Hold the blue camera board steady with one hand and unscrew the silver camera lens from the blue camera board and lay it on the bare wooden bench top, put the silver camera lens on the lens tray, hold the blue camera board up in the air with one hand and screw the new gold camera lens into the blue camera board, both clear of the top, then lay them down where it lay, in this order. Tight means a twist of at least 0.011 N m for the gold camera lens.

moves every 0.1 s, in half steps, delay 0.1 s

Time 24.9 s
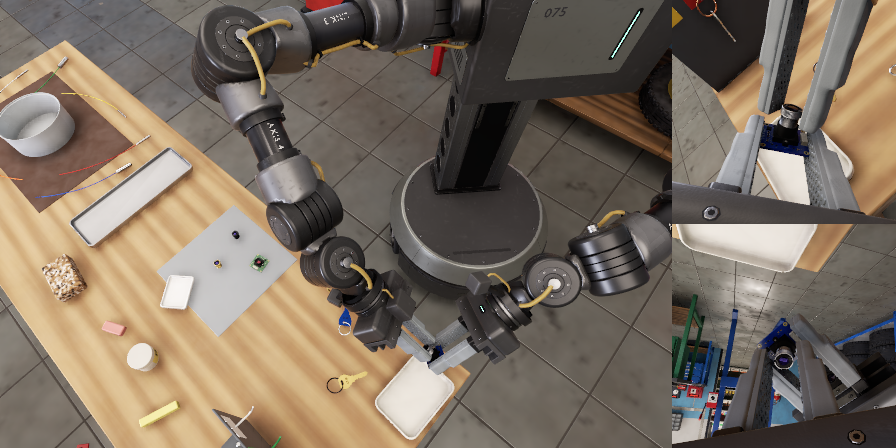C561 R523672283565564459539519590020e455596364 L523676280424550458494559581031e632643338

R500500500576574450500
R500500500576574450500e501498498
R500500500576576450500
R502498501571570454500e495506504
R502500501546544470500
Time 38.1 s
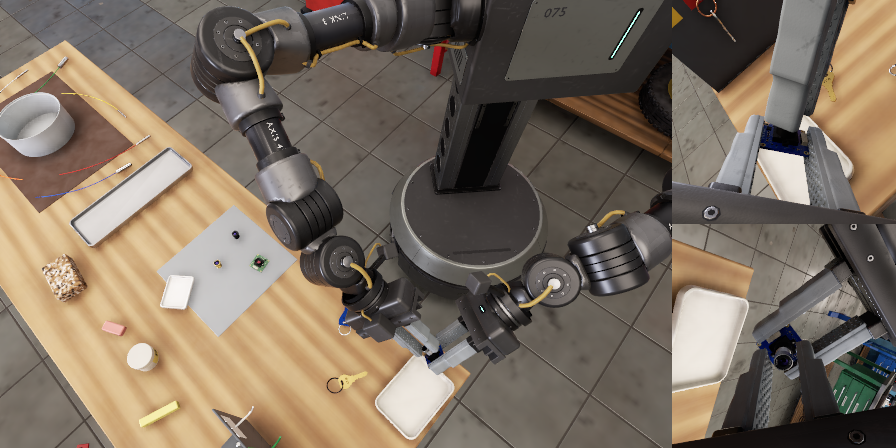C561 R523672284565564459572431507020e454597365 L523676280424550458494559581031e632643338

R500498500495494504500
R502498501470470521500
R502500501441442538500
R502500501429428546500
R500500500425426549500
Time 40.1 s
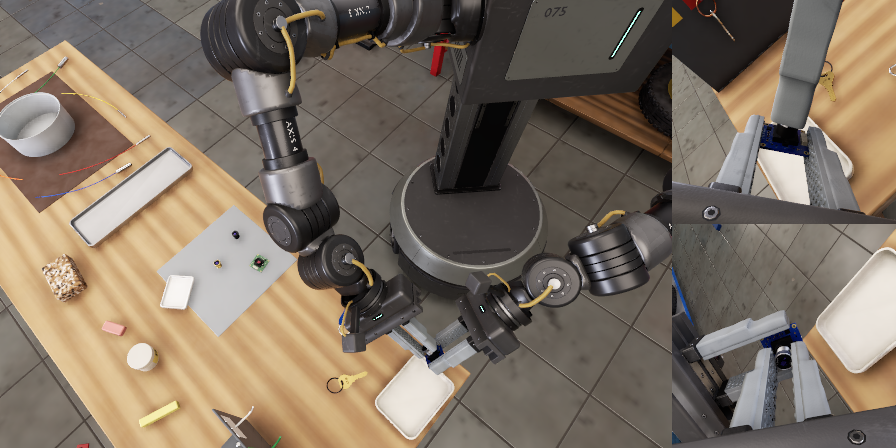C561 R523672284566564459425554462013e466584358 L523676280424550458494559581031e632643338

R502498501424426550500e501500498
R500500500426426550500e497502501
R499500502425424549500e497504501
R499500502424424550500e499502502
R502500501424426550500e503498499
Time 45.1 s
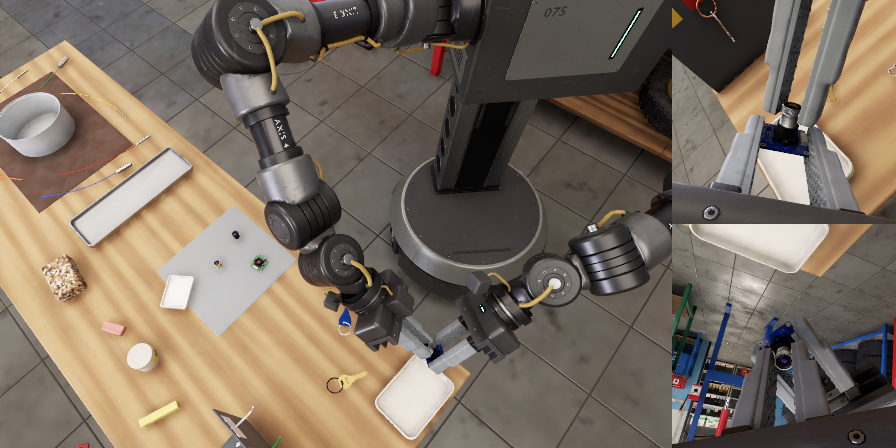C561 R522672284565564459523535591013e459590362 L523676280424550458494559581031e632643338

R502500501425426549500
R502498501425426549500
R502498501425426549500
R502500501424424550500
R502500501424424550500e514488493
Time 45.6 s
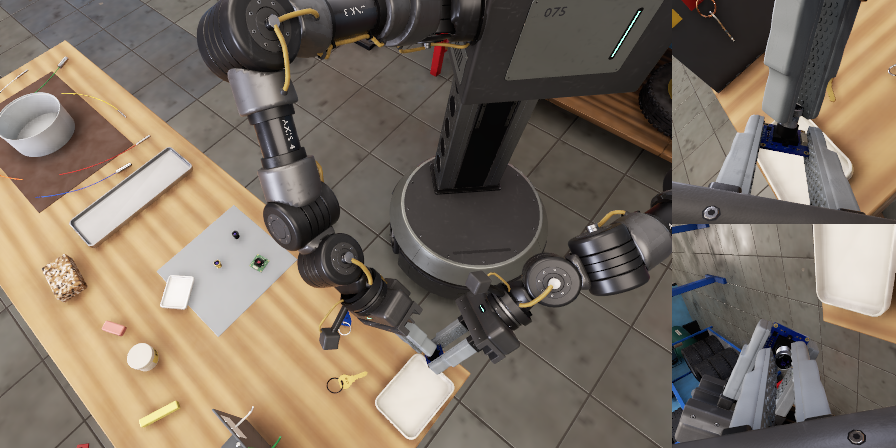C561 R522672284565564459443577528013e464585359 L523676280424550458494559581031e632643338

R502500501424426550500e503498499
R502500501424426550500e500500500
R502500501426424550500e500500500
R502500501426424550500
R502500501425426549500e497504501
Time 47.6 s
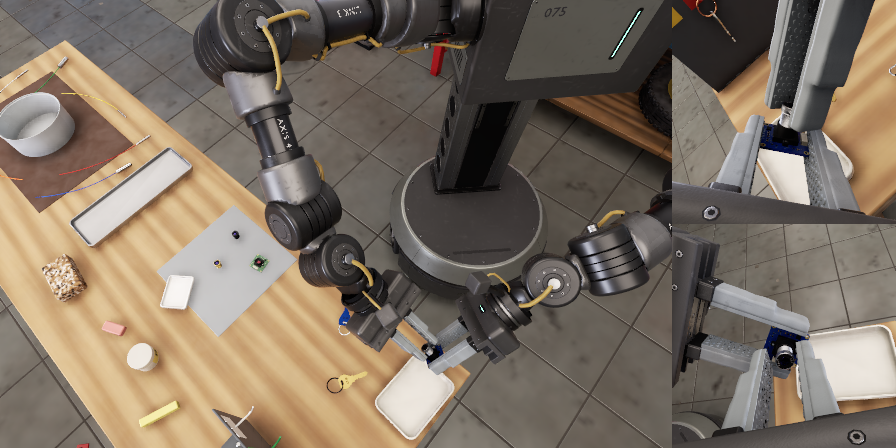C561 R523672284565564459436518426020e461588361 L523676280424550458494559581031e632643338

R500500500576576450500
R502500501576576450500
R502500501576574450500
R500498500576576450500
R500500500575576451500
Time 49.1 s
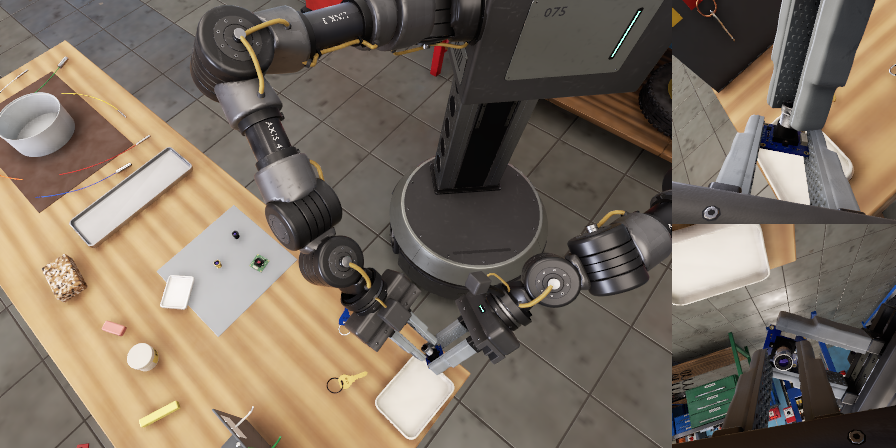C561 R523672284565564459566478572020e454597365 L523677280424550458494559581031e632643338

R500500500576574450500
R500500500571570454500
R500500500546546470500
R500500500517518489500
hold
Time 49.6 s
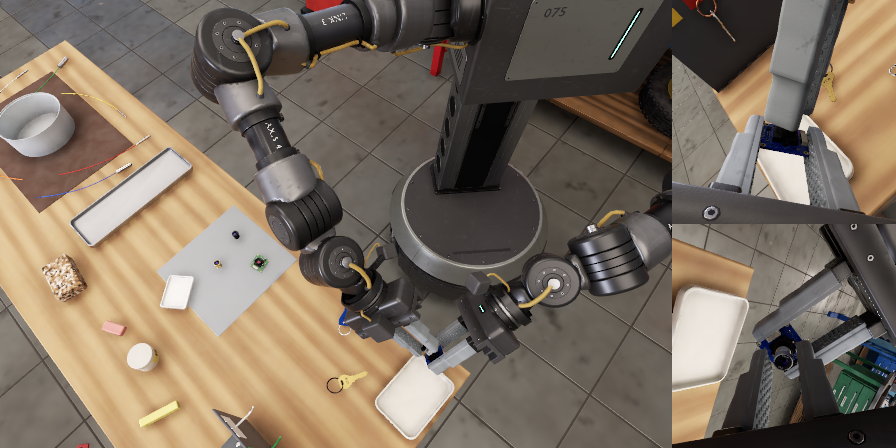C561 R523672284565564459572431506020e454598365 L523676280424550458494559581031e632643338

R502498501500500500500
hold
R499500502
R500500500500500500489
R500500500
R500500500483482511500
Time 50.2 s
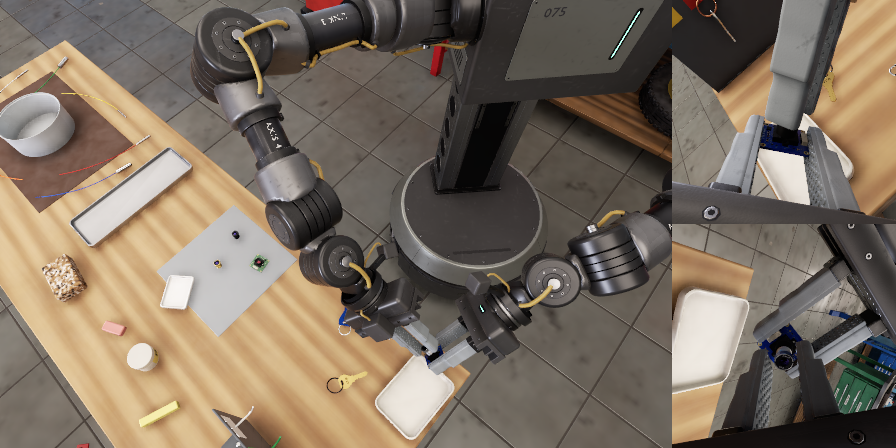C561 R523672284565564459572430505018e454598365 L523676280424550458494559581031e632643338

R500500500454454530500
R500498500433434544500
R502498501425426549500
R502498501424426550500
R502500501424426550500
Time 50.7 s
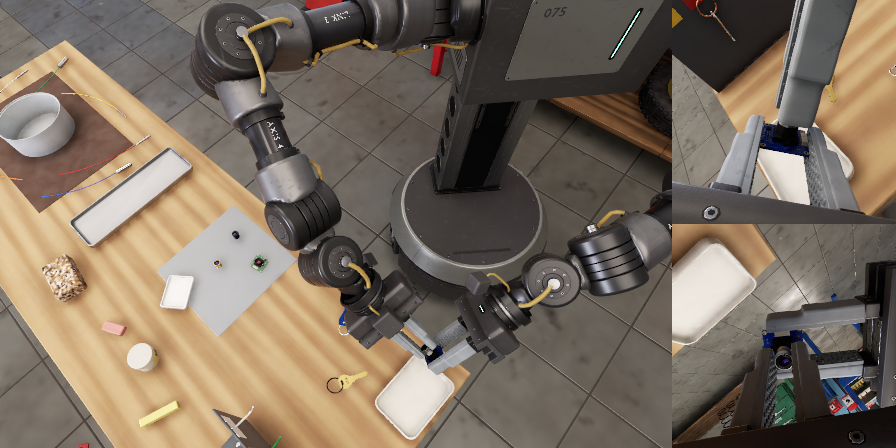C561 R522672284565564459574457551013e456595364 L523676280424550458494559581031e632643338

R502498501425426549500
R502500501424424550500
R502498501424426550500
R502498501424426550500
R502500501424424550500
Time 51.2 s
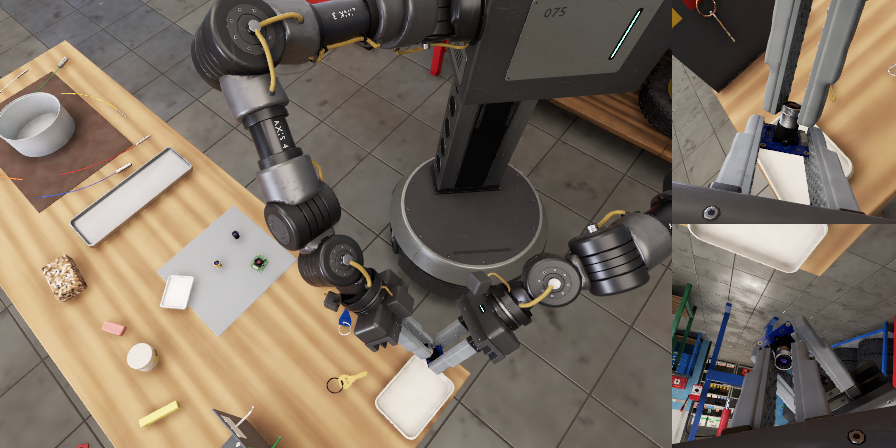C561 R522672284566563459516541590013e459590362 L523676280424550458494559581031e632643338

R502500501425426551500
R502500501425426551500
R502498501424424550500e527476484
R502500501425424549500e519484489
R502500501425426549500e509494494
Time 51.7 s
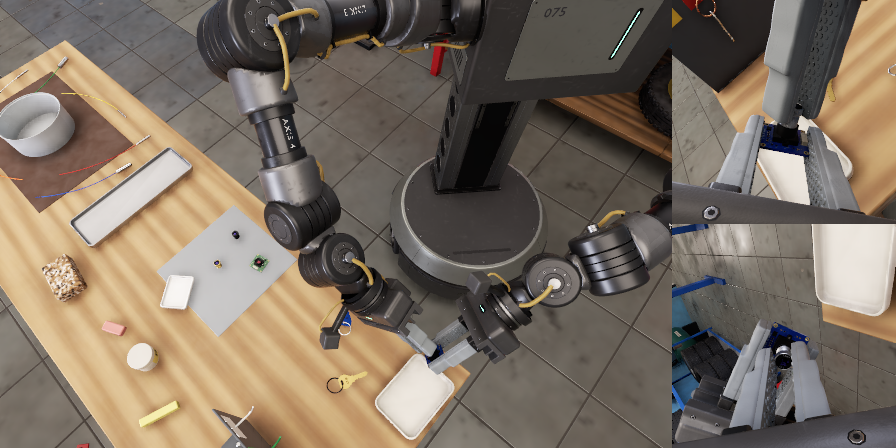C561 R522672284565564459443577529013e465584359 L523676280424550458494559581031e632643338

R502500501425426549500e501500498
R502500501425426549500e500500500
R502500501424424550500e499500502
R502500501424424550500e501500498
R500500500424424550500e497504501
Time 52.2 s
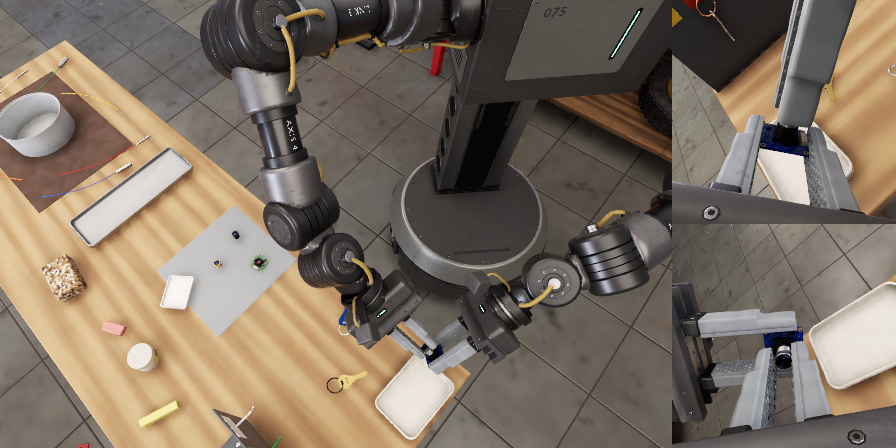C561 R523672284565564459428534439013e466583358 L524676280424550458494559581031e632643338

R500500500424424550500e499500502
R500500500424424550500e499500502
R500500500424426550500e503498499
R502500501424426550500e500500500
R502500501424426550500
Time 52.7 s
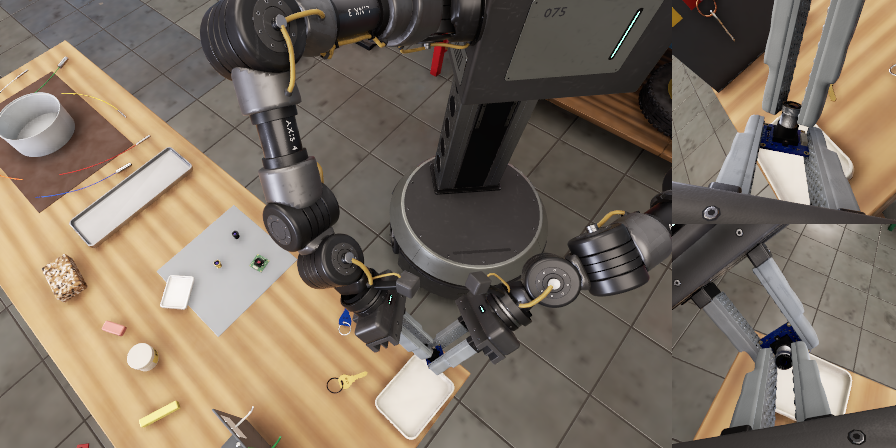C561 R523672284566564459487456411013e466583358 L523676280424550458494559581031e632643338

R500498500457456529510
R500500500515512491507
R500500500559558462500
R499500502575574451500
R500498500576576450500
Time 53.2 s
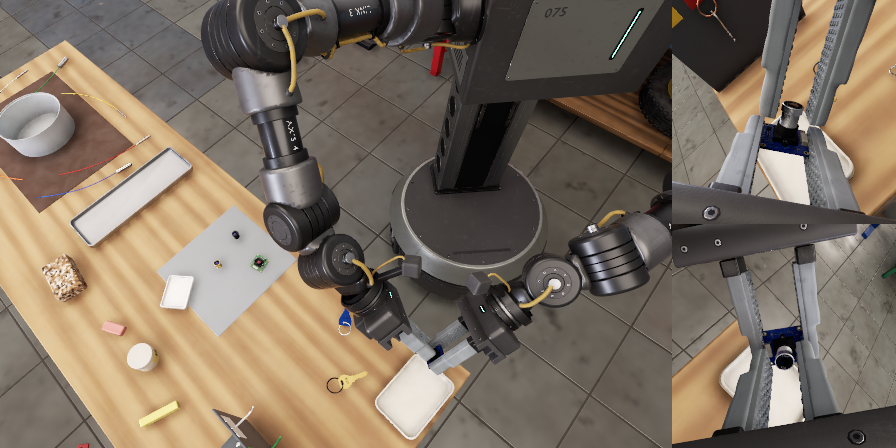C561 R523672284565564460503444417020e466584358 L523676280424550458494559581031e632643338

R500500500576576450500
R502500501575576451500
R502500501576576450500
R500498500576576450500
R500500500576574450500
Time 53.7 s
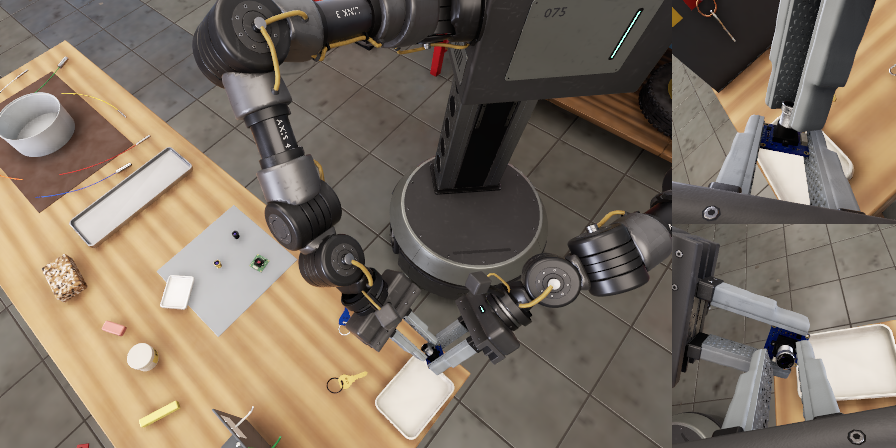C561 R523672284565564459435519426020e460589361 L523676280424550458494559581031e632643338

R500500500575574451500
R500500500575576451500
R502500501575574451500
R501500503576576450500
R500498500575574451500
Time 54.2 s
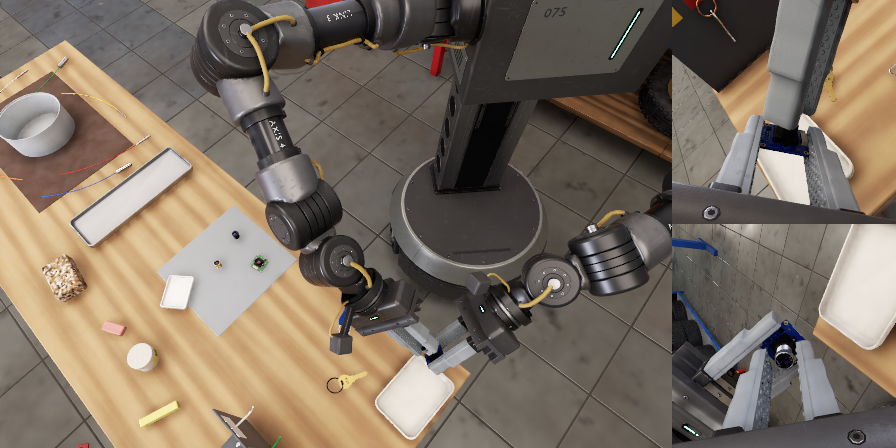C561 R523672284565564459434574511020e456594364 L523676280424550458494559581031e632643338

R500500500576574450500e496506502
R500500500576576450500
R500500500576576450500e504494498
R500498500576576450500
R500498500576576450500e504494498
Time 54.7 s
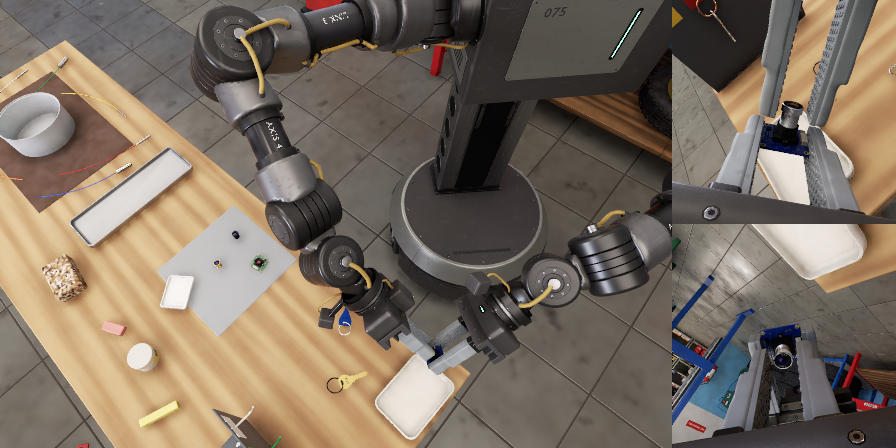C561 R523672284565564459500554584020e455596364 L523676280424550458494559581031e632643338

R500500500576576450500
R502500501576574450500e501500498
R500500500576574450500
R500498500575574451500e500498500
R500500500576576450500
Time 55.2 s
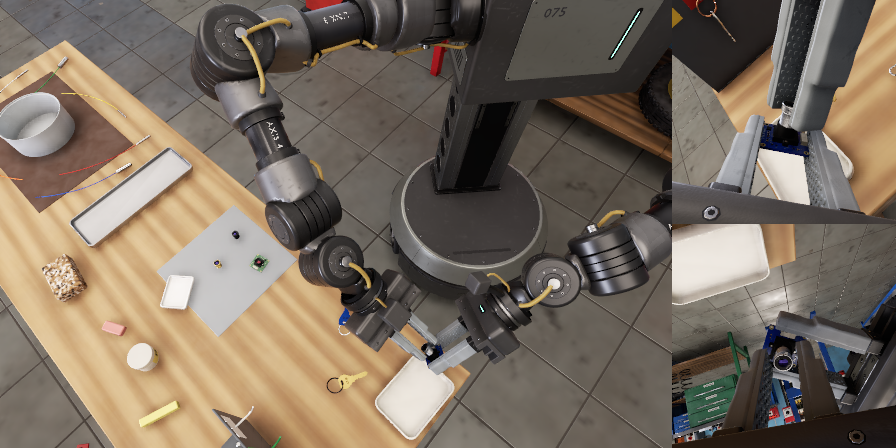C561 R523672284565564459566479572020e455596364 L523676280424550458494559581031e632643338

R502500501576574450500
R500500500560558460500
R500500500530530479500
hold
hold
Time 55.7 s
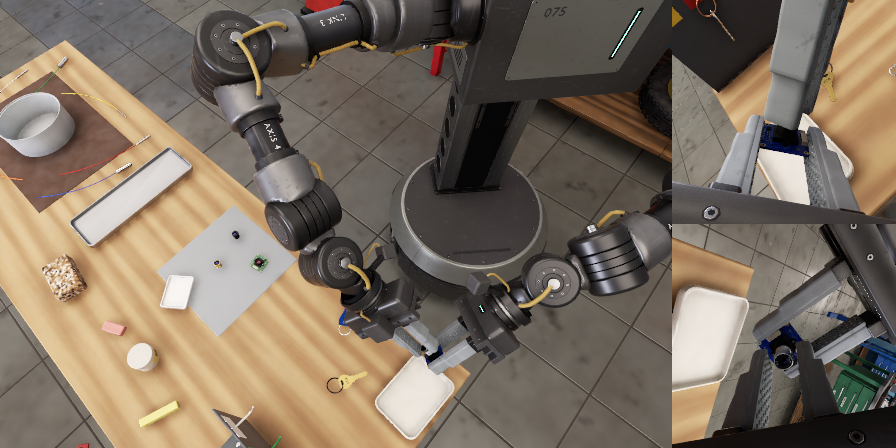C561 R523672284566564459571430506020e453599365 L523676280424550458494559581031e632643338

R502498501500500500500
hold
R500500500
R500500500500500500489
hold
R499500502495496504500
R499500502470470521500
R500498500441442538500
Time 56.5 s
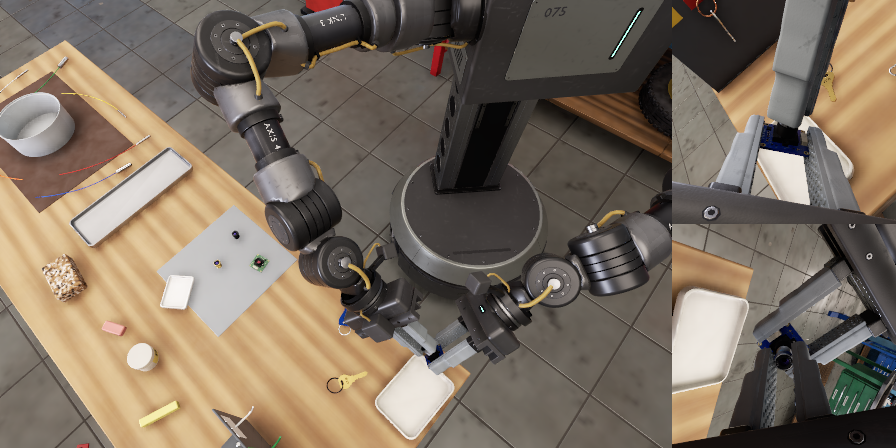C561 R523672284566564459572431507014e453599365 L523676280424550458494559581031e632643338

R500498500428428548500e514474493
R500500500424426550500
R502498501424426550500
R502498501424426550500
R502498501425426551500
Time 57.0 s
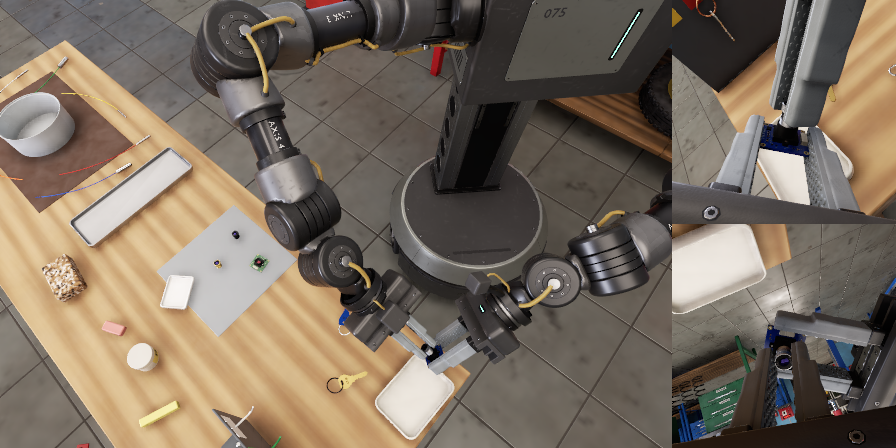C561 R522672284566564459561487578013e456594364 L523676280424550458494559581031e632643338

R500500500424426550500
R500500500424426550500
R500500500425426549500
R502498501424424550500
R502498501425426551500
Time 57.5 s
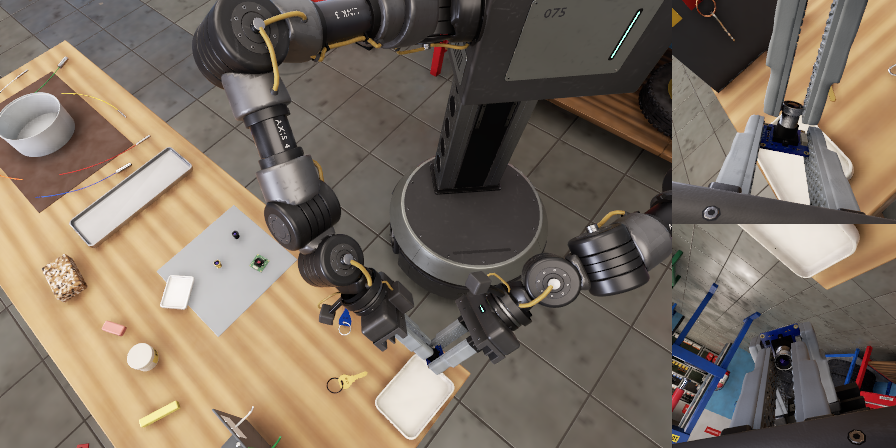C561 R522672284565564459491560580013e461588361 L523676280424550458494559581031e632643338

R502498501424426550500
R502500501424424550500
R500500500424424550500
R500500500425426549500e512490493
R502500501424424550500e500500500
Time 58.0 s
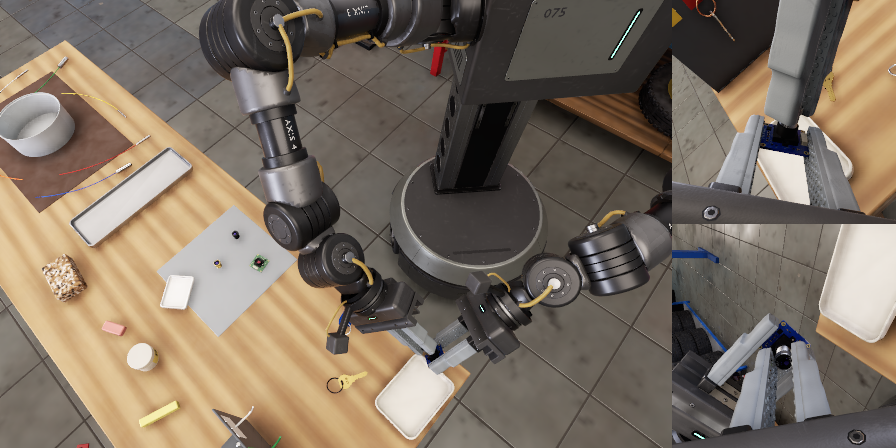C561 R522672284565564459434574510013e466584358 L523676280424550458494559581031e632643338

R501500503425426551500
R499500502424426550500e496502502
R500500500424424550500e497502501
R500500500424424550500e494506501
R499500502425424551500e496502502
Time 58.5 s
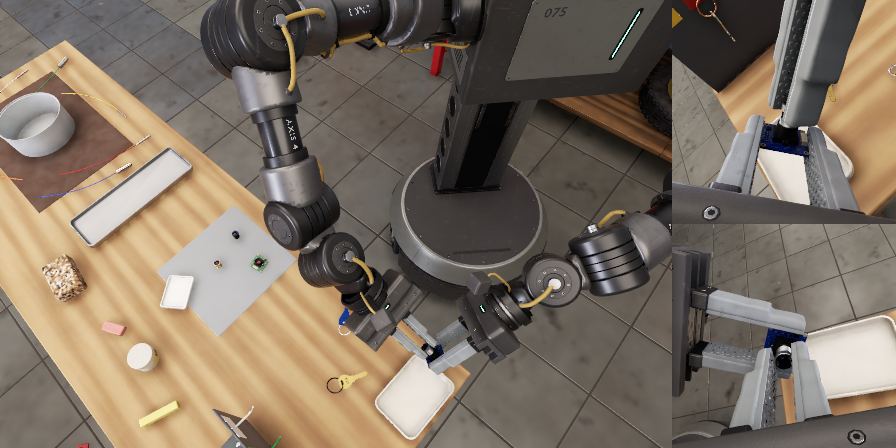C561 R523672284565564459435518426013e466583358 L524676280424550458494559581031e632643338

R501500503425426551500
R502500501424424550500e503498499
R502500501425424549500e501502498
R500500500435434544510
R500500500486486510507
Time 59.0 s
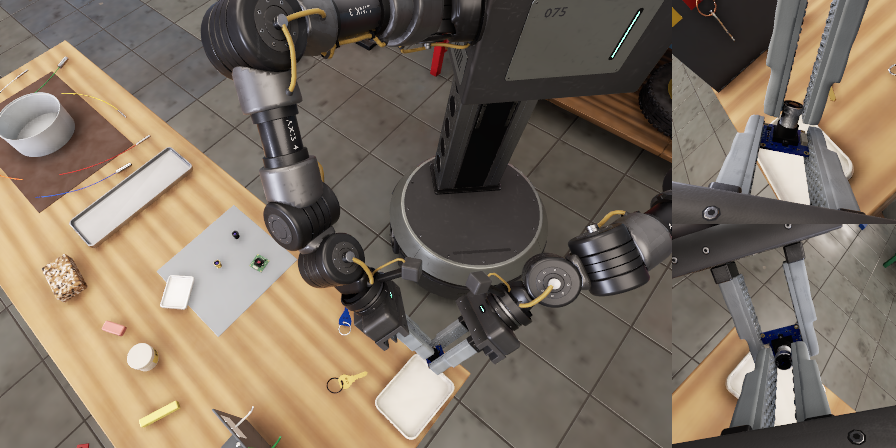C561 R523672284565564459511438422013e466583358 L524677280424550458494559581031e632643338

R500498500541540474500
R500498500570570452500
R499500502576576450500
R499500502576576450500
R500500500576574450500
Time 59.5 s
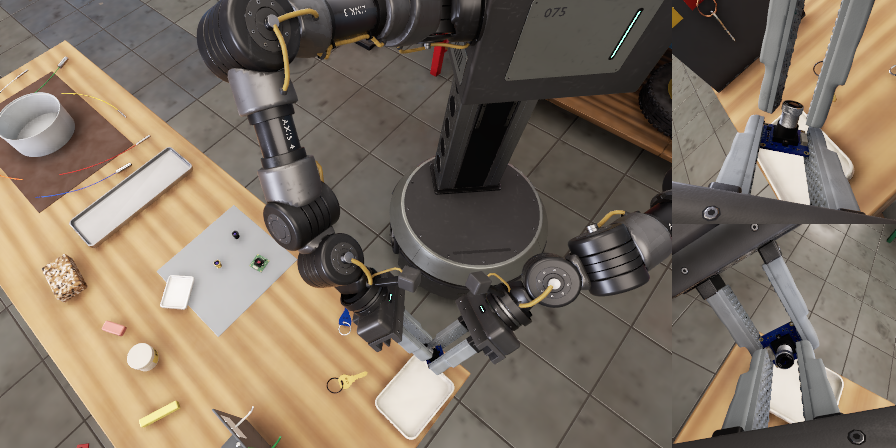C561 R522672284565564459479464409020e463586360 L523676280424550458494559581031e632643338

R502500501576576450500
R500500500576576450500
R500498500576576450500
R500498500576576450500
R502498501576576450500
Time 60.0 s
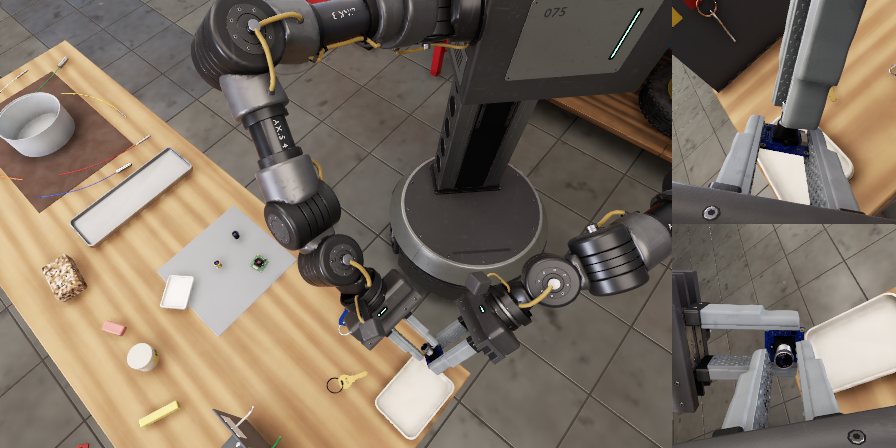C561 R522672284565564459426541447020e458591362 L523676280424550458494559581031e632643338

R502500501576574450500
R500500500576574450500
R500500500576576450500
R501498498575574451500e496506502
R500500500576576450500
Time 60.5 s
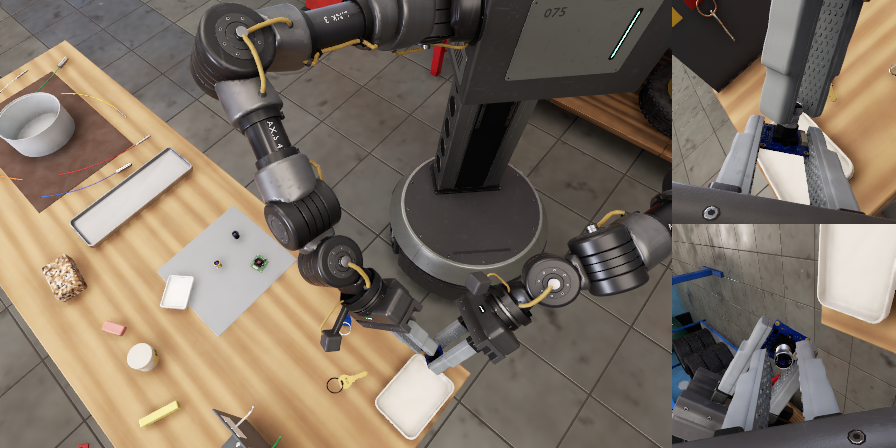C561 R522672284566564459449577539020e455596364 L523676280424550458494559581031e632643338

R501498498576576450500e503494499
R502500501576576450500
R502498501575574451500e504494498
R499500502576574450500
R500498500576574450500e501498498
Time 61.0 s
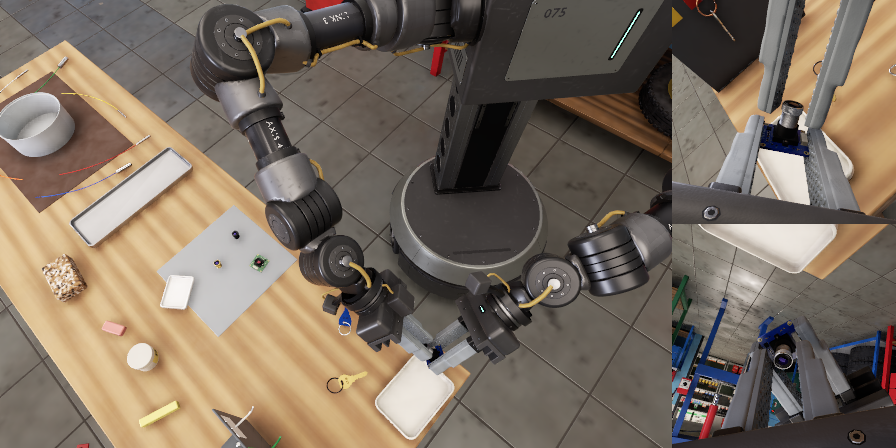C561 R522672284565564459524533591020e455596365 L523676280424550458494559581031e632643338

R500502500576576450500
R503498499576576450500e504494498
R502500501576576450500
R500498500576574450500
R499500502572570452500
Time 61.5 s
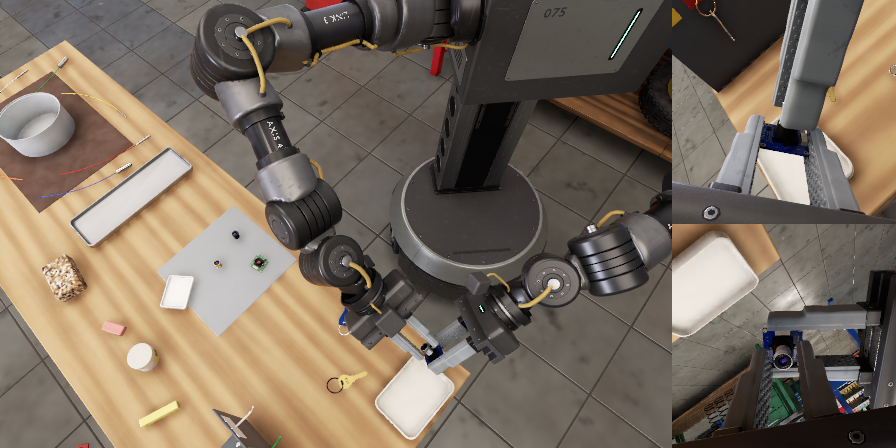C561 R523672284565564459575456550020e455596365 L523677280424550458494559581031e632643338

R500500500546546470500
R500500500518518488500
hold
hold
hold
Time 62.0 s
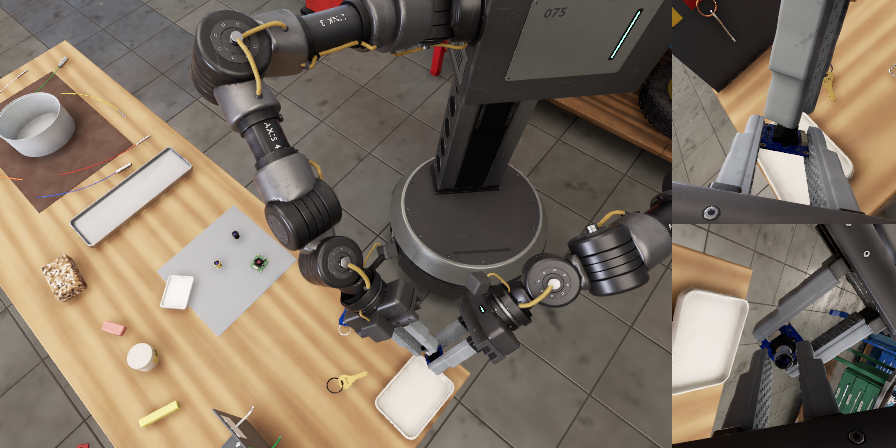C561 R522672284566564459571430504020e453599365 L523676280424550458494559581031e632643338

R500500500500500500489
R502500501
hold
hold
R501500503482484512500
R501500503455456532500
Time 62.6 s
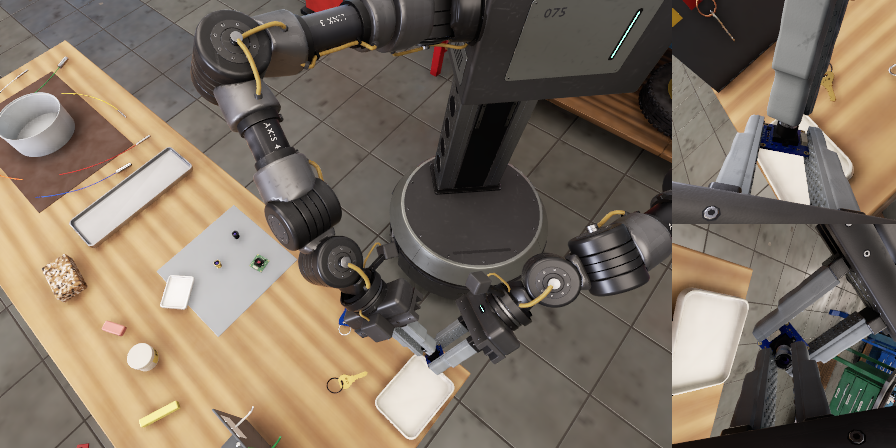C561 R522672284566564459571430504013e453599365 L523676280424550458494559581031e632643338

R502500501434434545500
R502500501426424550500
R500500500424424550500
R500500500424424550500
R502500501425424551500
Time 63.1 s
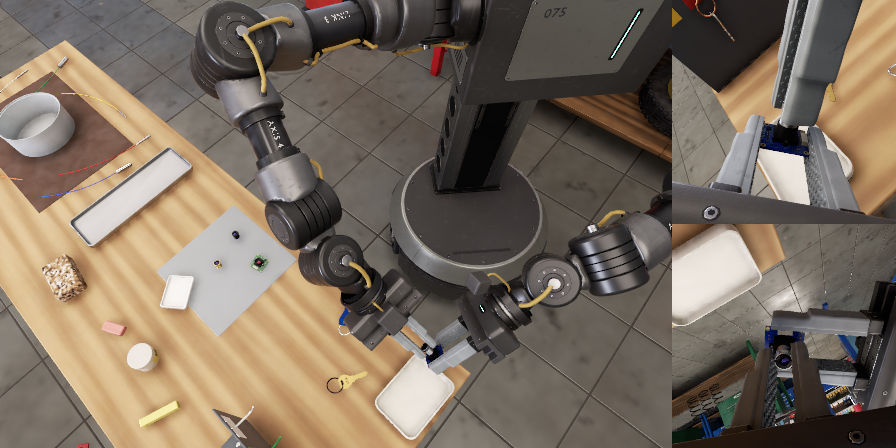C561 R522672284565564459566478571013e455595364 L523676280424550458494559581031e632643338

R502498501425426551500
R502500501424424550500
R502500501425424549500
R500500500424424550500e519476489
R500500500424426550500
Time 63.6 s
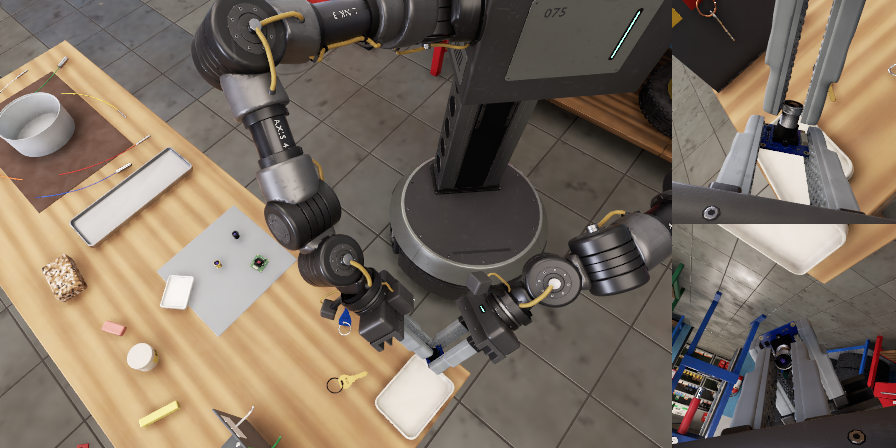C561 R522672284566564459500553584013e459590362 L523676280424550458494559581031e632643338

R502500501424426550500
R502500501424426550500
R502500501424424550500
R500500500424424550500
R502500501425426551500e512490493
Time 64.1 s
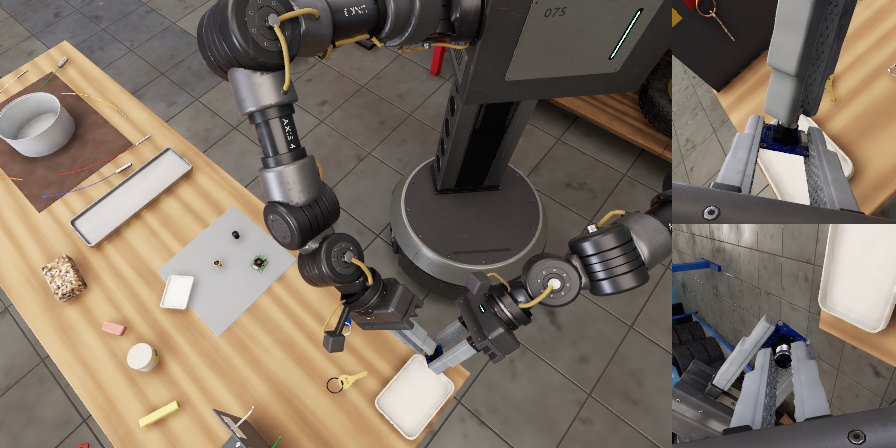C561 R522672284565564459434574511013e465584359 L523676280424550458494559581031e632643338

R502498501426426550500e499500502
R502498501425424549500e497504501
R500500500425424549500e497502501
R500500500424424550500
R502500501424426550500e500500500
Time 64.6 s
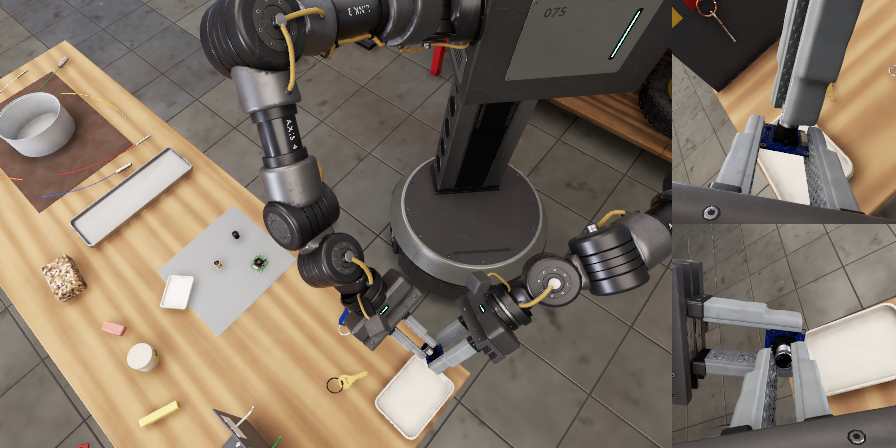C561 R522672284565564459431527432013e466583358 L523676280424550458494559581031e632643338

R502500501424424550500e495504504
R502500501425424549500e499502502
R500500500424424550500e499500502
R502500501424426550500
R502498501457458529510e501498498
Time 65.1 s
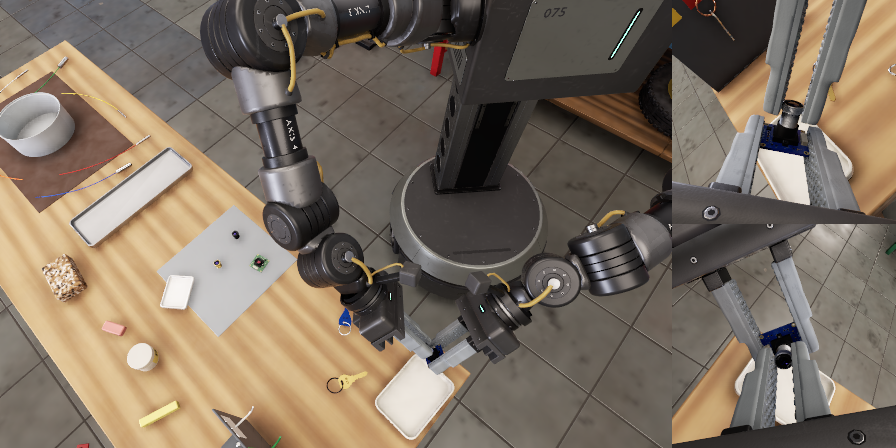C561 R522672284565564459495450414013e466583358 L523677280424550458494559581031e632643338

R502500501517514489507
R502500501560558460500
R497500501575574451500
R500500500576574450500
R500500500574574450500
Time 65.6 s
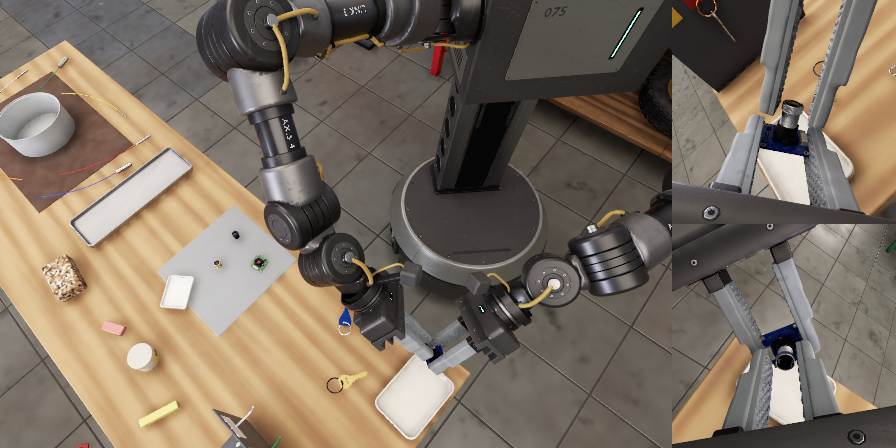C561 R522672284565564459486457411020e463585360 L523676280424550458494559581031e632643338

R500500500575576451500
R500498500576576450500
R500498500576574450500
R500500500576576450500
R500500500575574451500
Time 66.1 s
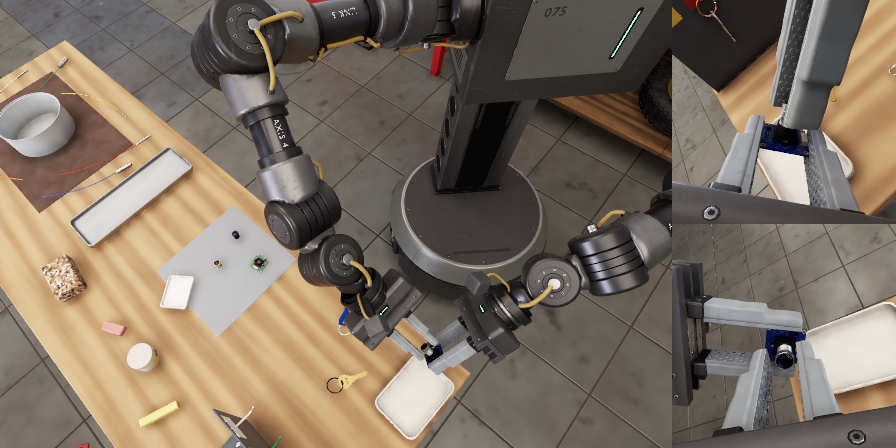C561 R522672284565564459428535440020e458591362 L523676280424550458494559581031e632643338

R502498501575576451500
R502498501575574451500
R502500501575576449500
R500500500574576450500e495508504
R500500500575574451500
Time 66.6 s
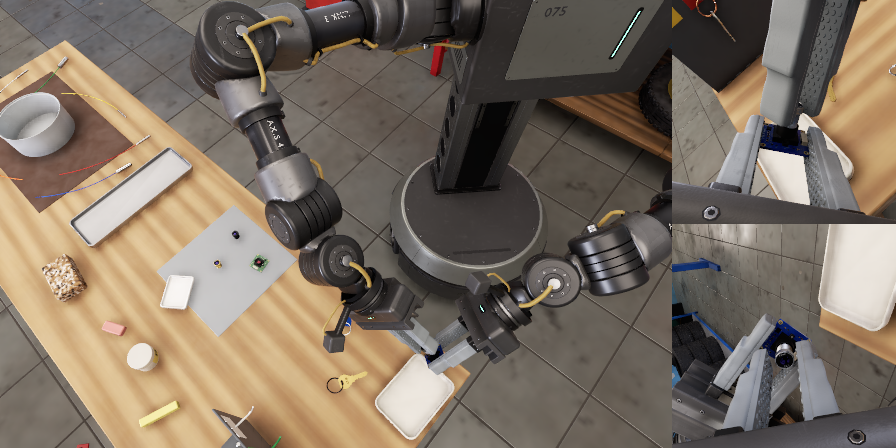C561 R523672284565564459444577531020e455596364 L523676280424550458494559581031e632643338

R501496498575574451500e500500500
R500500500576574450500e500502500
R500500500576576450500e503494499
R500500500576576450500
R502498501576576450500e500500500
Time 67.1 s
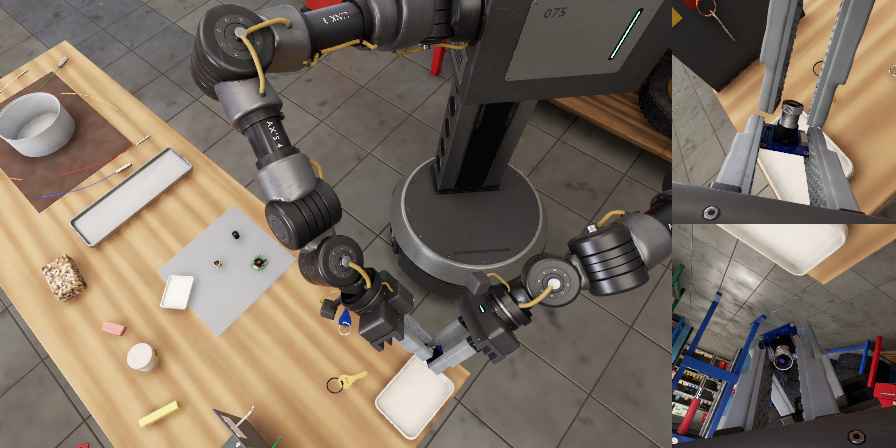C561 R522672284565564459516541590020e455596365 L523677280424550458494559581031e632643338

R499500502576576450500e500500500
R500498500575574449500e500498500
R500500500575574449500e501500498
R502500501576576450500
R502500501576576450500
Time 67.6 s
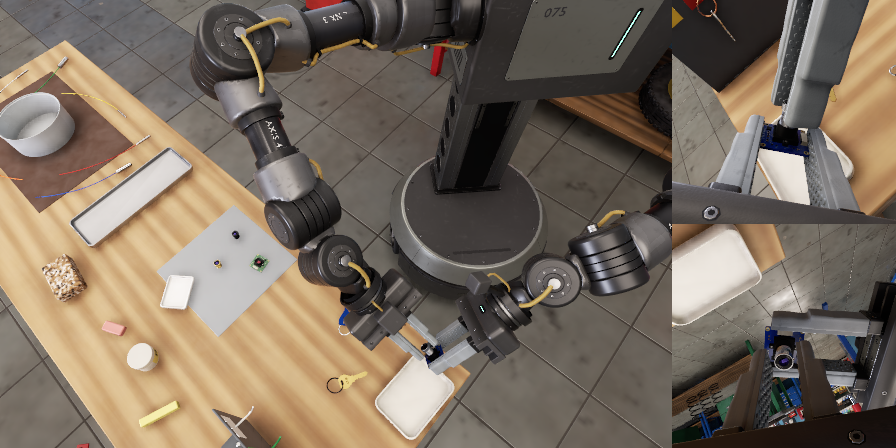C561 R522672284565564459572463558020e455596365 L523676280424550458494559581031e632643338

R500500500560558460500
R500500500530530479500
hold
hold
R500498500
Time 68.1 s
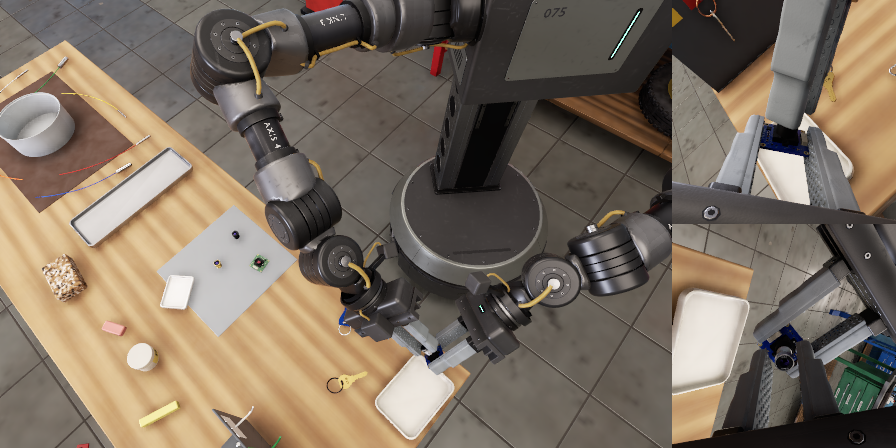C561 R522672284565564459571430504020e453598365 L523676280424550458494559581031e632643338

hold
hold
R500500500500500500490
hold
hold
hold
